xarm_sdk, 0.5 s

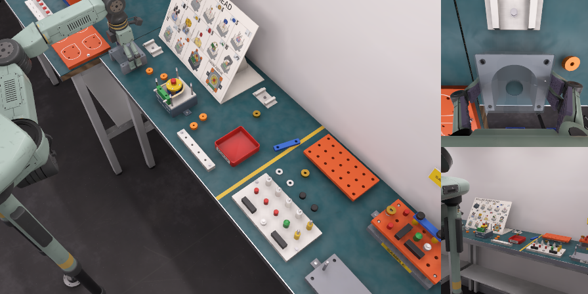R 771 195 25, 0 0 -100, -31 -95 0, 103. Base. Camera 44 -779 1144, 44 34 -83, 58 -81 -3
arm.set_servo_cartesian([770.8, 195.4, 24.8, -180.0, -0.1, -17.9])
arm.set_gripper_position(732)
base.move(0.0, 0.0, 0.0)

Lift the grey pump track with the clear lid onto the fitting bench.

arm.set_servo_cartesian([770.7, 195.2, 23.7, -180.1, -0.1, -18.0])
arm.set_gripper_position(847)
